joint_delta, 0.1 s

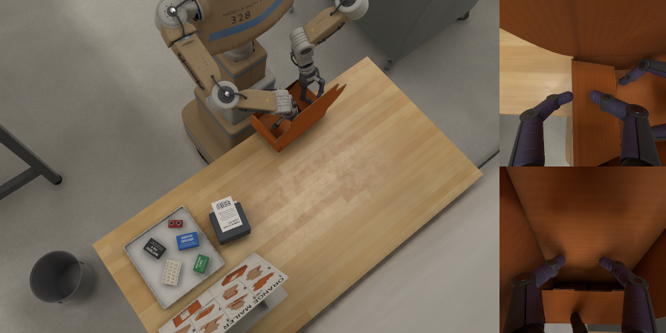R joints 66 6 -95 68 -55 -7 -37, 376 1 19, -2 38 -92, -100 -5 0, 51, tips 0 -34 146, 0 33 147. L joints 91 -6 -125 104 -67 -33 -65, 378 92 77, 47 4 -88, 6 -100 -1, 23, tips 0 18 141, 0 -21 142. Torso joints 571. Base. Camera 876 -663 1613, -26 23 -94, 61 79 3

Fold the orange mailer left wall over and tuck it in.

R492496492493510492493507t500499500i500505502 L476493482472522476484530t500518506i500485506 T499 B500500500
